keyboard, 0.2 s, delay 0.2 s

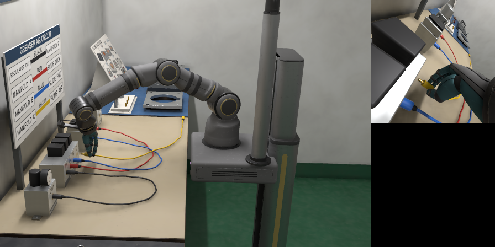R -328 687 1480, -4 99 -13, 21 13 97, 7, tips 9 32 103, 20 52 105, 5 53 106. Base. Camera 1558, 1 35 93, 100 -3 0

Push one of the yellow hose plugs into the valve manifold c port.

> a3 f1 x7
